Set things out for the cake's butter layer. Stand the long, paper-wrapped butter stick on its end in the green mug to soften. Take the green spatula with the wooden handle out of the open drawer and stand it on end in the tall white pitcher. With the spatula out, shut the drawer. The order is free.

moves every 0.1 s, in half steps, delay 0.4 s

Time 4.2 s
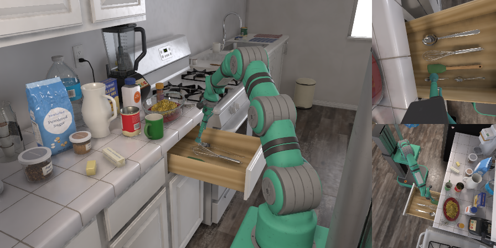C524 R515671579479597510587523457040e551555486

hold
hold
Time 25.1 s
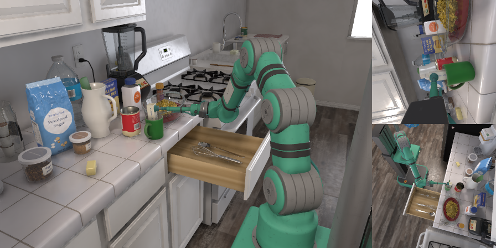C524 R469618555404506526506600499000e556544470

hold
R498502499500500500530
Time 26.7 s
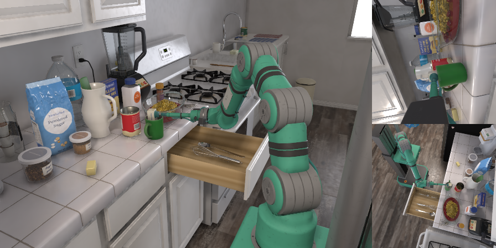C524 R469623555404506526506600499040e556547472

R508492497
R519486493499500497500
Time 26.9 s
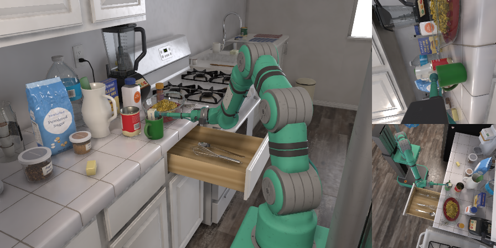C524 R470623555404506526506600499040e556547472

R534474489498500490500
R546466486494502484500
R569470480493506477500
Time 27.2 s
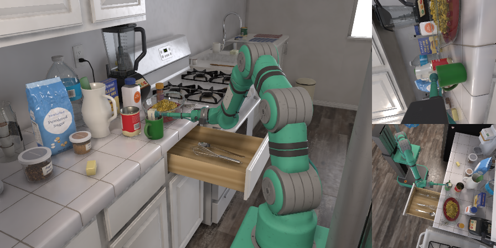C524 R470623555404506526506600499040e557546471

R591480477492508474500
R601494477492512474500
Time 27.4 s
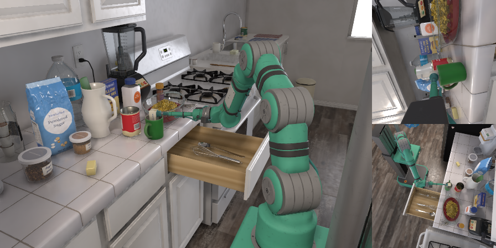C524 R474620554404509526509600498040e559543468

R603508478491516476500
R604514476489518477500
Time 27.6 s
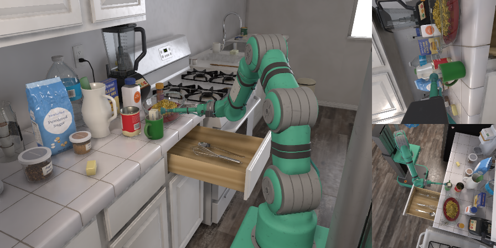C524 R481617552406518528517598495040e562537461

R604514476489518477500
R604514476491518478500
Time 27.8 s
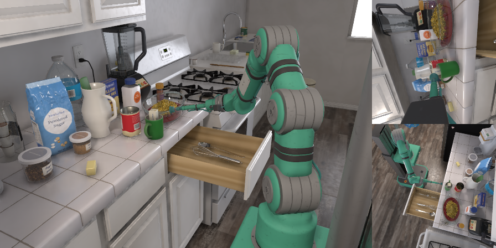C524 R492616549409527532526596491040e566531454

R603516478490518480500
R603520478489518481500
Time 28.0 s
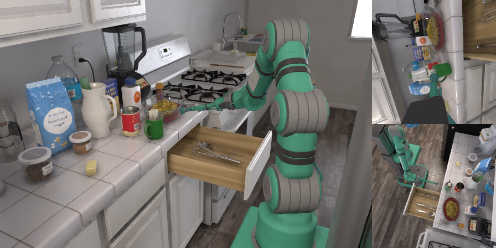C524 R504618547414536537533593486040e569527446

R601522477490518484500
R601524477493518488500
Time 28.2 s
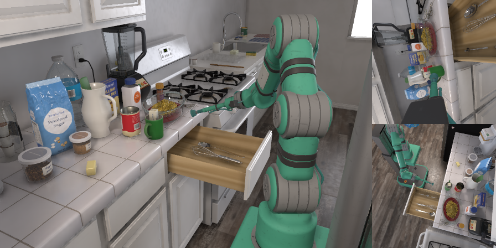C524 R515620544420543542539590480040e571524439

R601528479494518490500
R601530479494518493500
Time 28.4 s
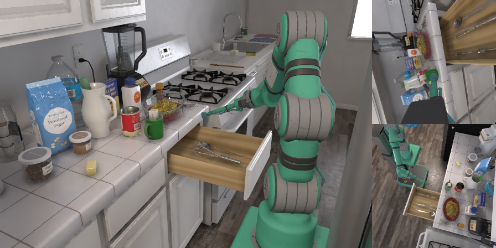C524 R527622542426550545543587474040e573522434

R599532478496518494500
R599534478495518496500e517500497
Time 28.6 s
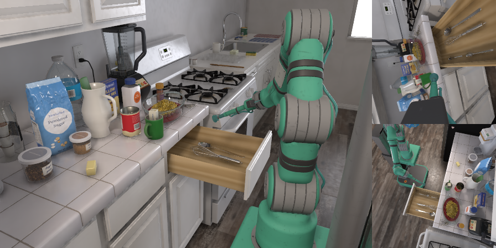C524 R538624539432554549544584469040e574521430

R598534480497518496500e521500503
R599536478499518497500e522504504
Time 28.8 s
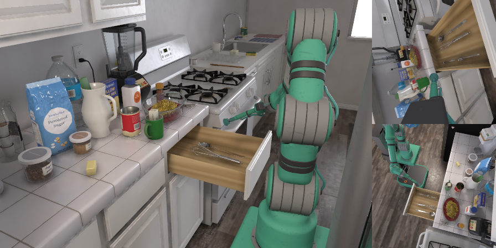C524 R549628537436556552544583464040e576521428

R599536478499518497500e526508506
R594542483497518496500e532512513
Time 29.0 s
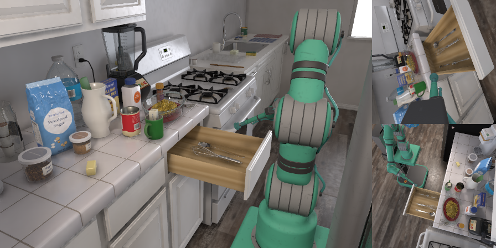C524 R560631534440558556542582460040e578521428

R588552486497518496500e538518522
R577568492499516497500
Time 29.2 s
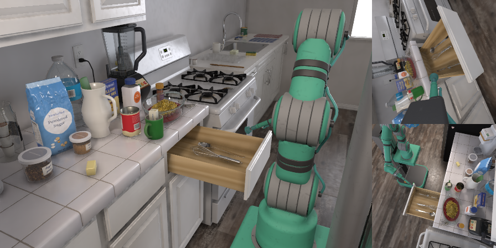C524 R571636532444558559540581458040e581522428

R565582498499512497500
R546594506498510499500
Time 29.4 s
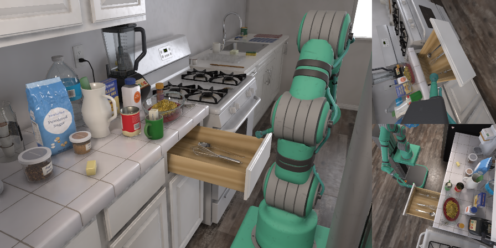C524 R582640530449559562537581455040e584523430

R526600515
R506600520499504497500
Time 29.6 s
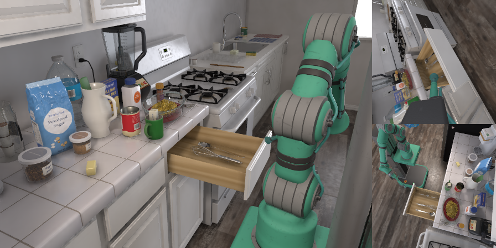C524 R591647529453559565535581452040e590526433

R488596525
R466576530
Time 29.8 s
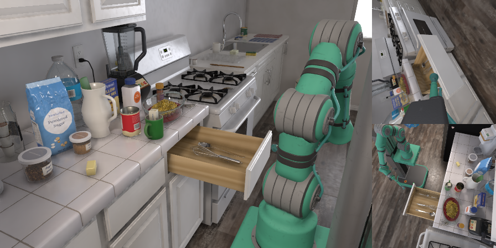C524 R596658529454559566533580451040e597531440

R452554531
R458530524
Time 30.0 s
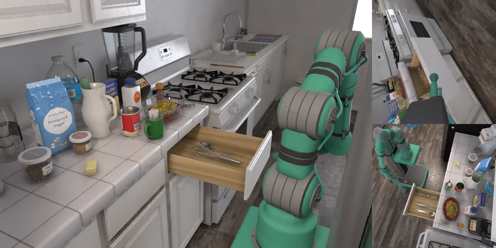C524 R597669532455560566533580450040e602538447

R471514515
R484504506
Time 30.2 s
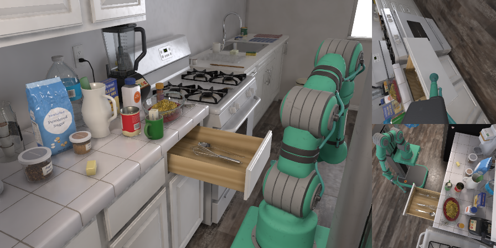C524 R594678535455560566533580450040e604544453

hold
hold
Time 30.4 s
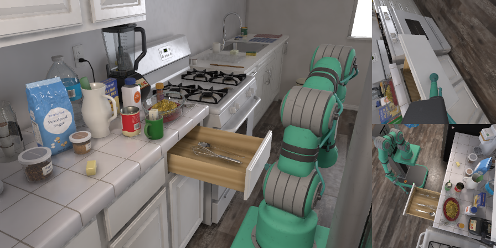C524 R590682538456560567533580450040e602547456

hold
R489498504
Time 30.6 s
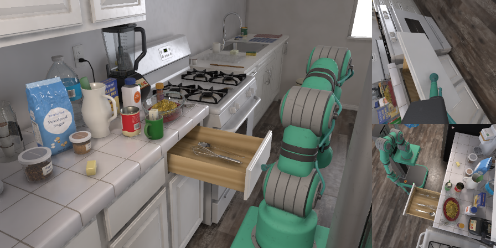C524 R588683539456560567533580450040e601548457

R479498508
R470498512
R461498517502498501500
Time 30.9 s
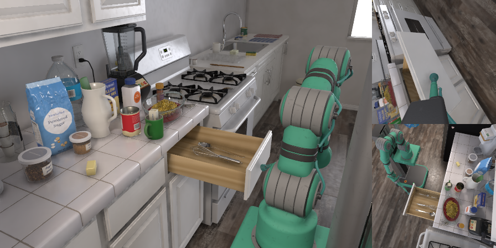C524 R588683539456560567533580450040e601548457

R441496527502494501500
R423498537502492501500
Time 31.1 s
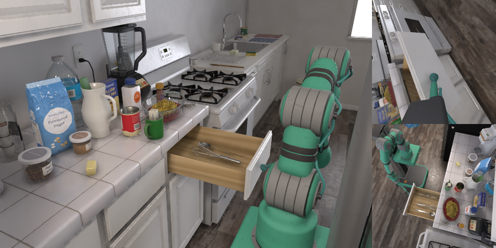C524 R586683539456560567533580450040e600547458

R408500545502490501500
R401500550502488501500
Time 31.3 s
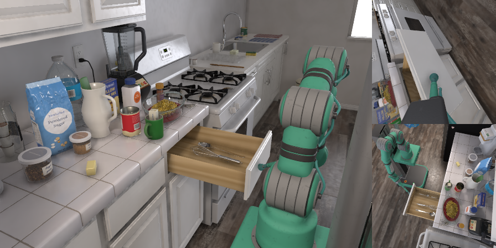C524 R583683541456560567533580450040e598548459

R398500551503486504500
R398498551503486504500
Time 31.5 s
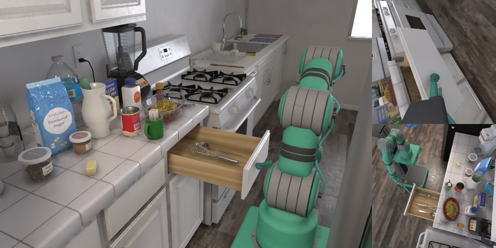C524 R577682544454559566534580451040e594548461

R398498551504488502500
R396498551504488502500
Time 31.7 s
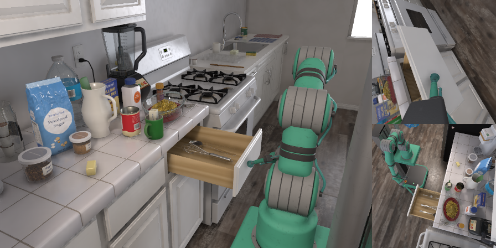C524 R567683549452559565536581453040e589549465

R397498549503486504500
R399498550503486504500
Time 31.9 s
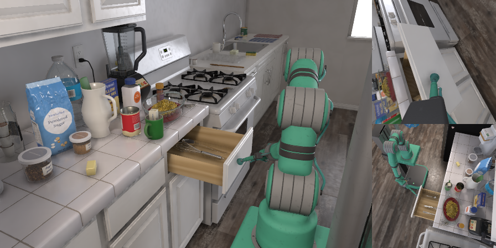C524 R556683554447558563537582456040e584552469

R400498552504488502500
R399498550502488501500
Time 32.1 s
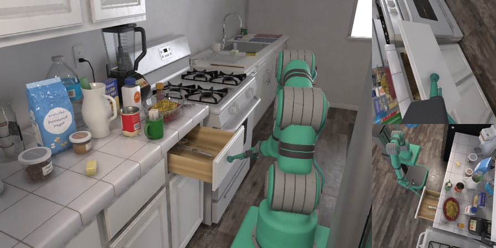C524 R545683560444557561539582458040e579554472

R402498549502488501500
R408498545503490504500
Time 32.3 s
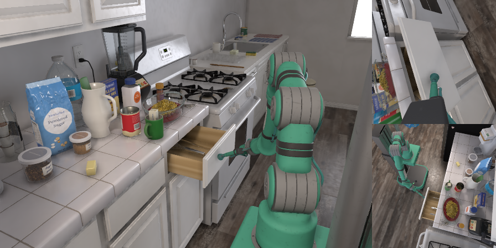C524 R535683565440556558540583461040e574556476

R425498537503492504500
R443498526502494501500
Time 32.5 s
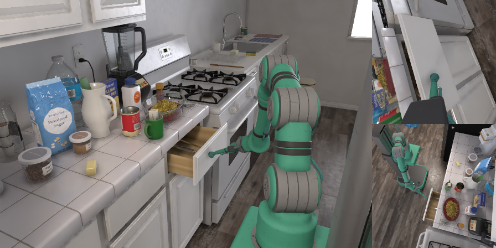C524 R524683571438555556541584464040e569559479

R461498517
R472498513
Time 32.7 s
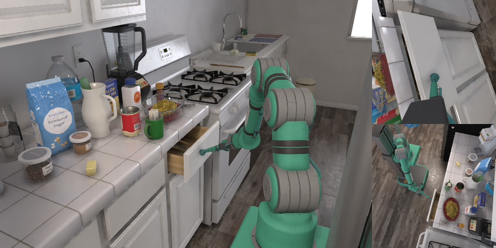C524 R514683576435554553542584466040e565562482

R481496511
R488496507
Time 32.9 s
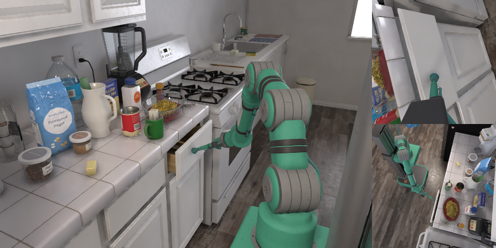C524 R506683580433553551542585468040e562564484

R489498504
R492498503
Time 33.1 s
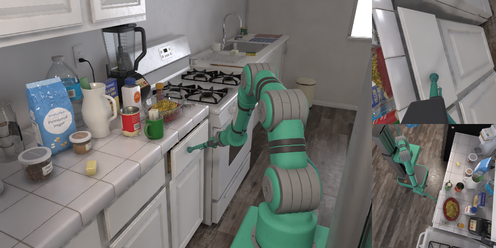C524 R503683581432553551542585468040e560565485

R492498503
R492498503
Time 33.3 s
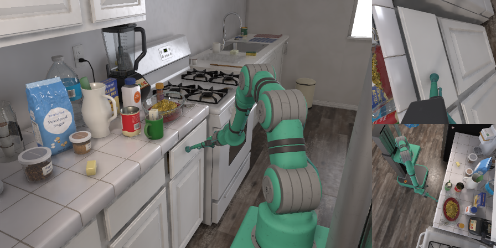C524 R501683582433553551542585468040e560566485

hold
R495496502
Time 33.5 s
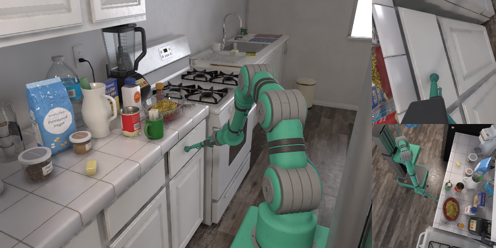C524 R500683583433553551542585468040e559566485

R495496502
R495496502
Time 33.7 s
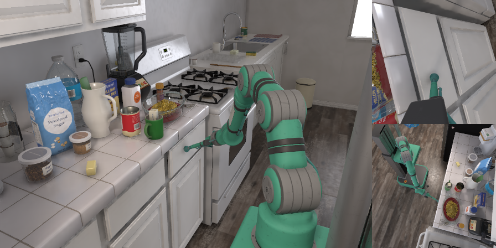C524 R500683583432553551542585468040e559566485

R496498503
R495498502
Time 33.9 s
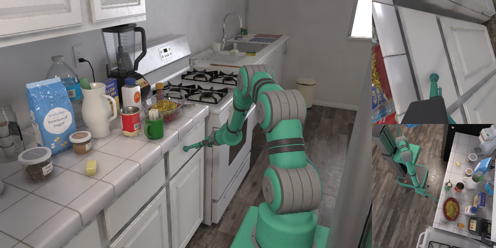C524 R499683583433553551542585468040e559566485

Re497496512
R495496502
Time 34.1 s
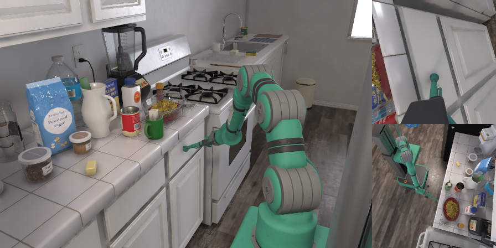C524 R499683583432553551542585468040e558566485

hold
R496498503
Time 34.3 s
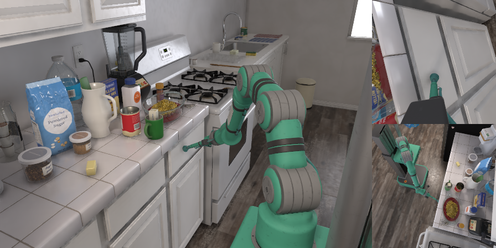C524 R498683584432553551542585468040e558566485

hold
R497496501
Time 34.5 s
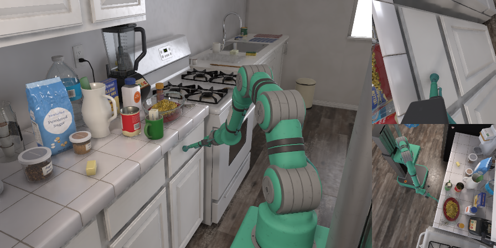C524 R498683584432553551542585468040e558566486

hold
R497496501
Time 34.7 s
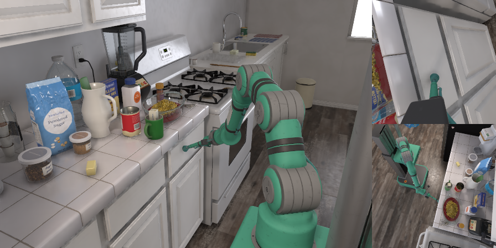C524 R498683584432553551542585468040e558566486

R498496499
R504492495
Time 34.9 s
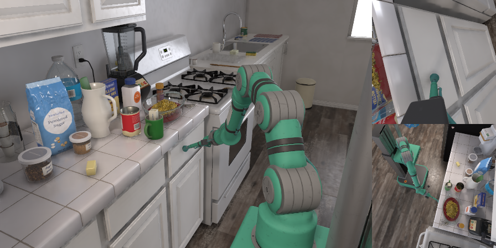C524 R498683584432553551542585468040e558566486

R514486489
R530478479499500497500
R549468468
R563458457497500496500
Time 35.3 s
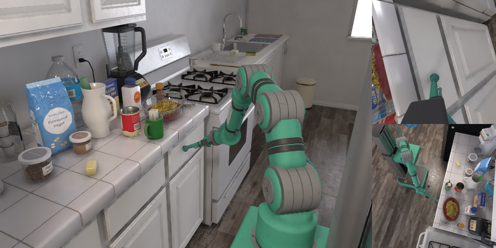C524 R498683584432553551542585468040e558566486

R568456450495500496500
R563458455
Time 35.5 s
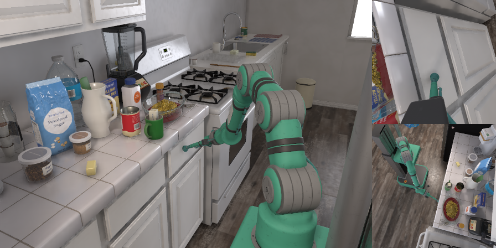C524 R500681582433553551543585468040e560563484

R554466461497498496500
R538476471
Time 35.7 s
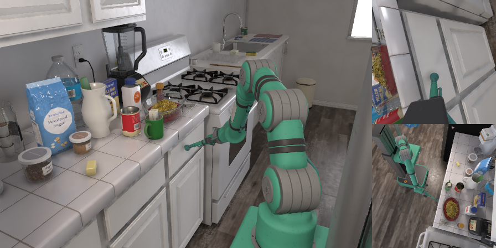C524 R506678578433554551543584468040e563557480

R521484483
R510492494
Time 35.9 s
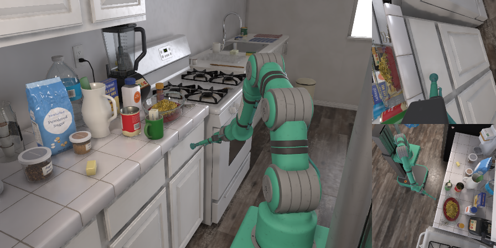C524 R513673573434556551544583466040e567552476

R503496499
hold
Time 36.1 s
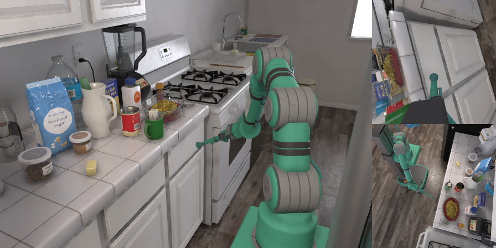C524 R518669569435557550546582466040e569548473

hold
hold
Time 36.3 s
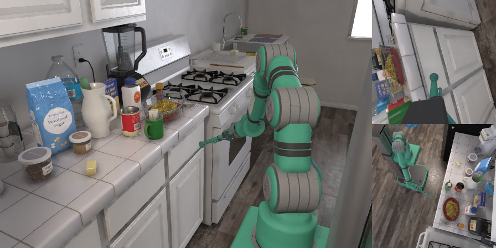C524 R520668568435557550546582466040e570548472

hold
hold
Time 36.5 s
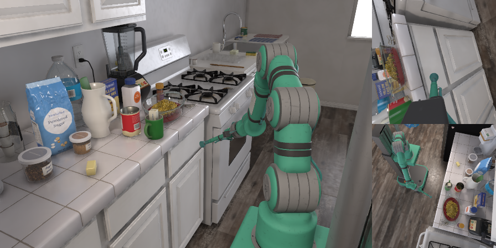C524 R520668568434557550546582466040e570548472

hold
hold
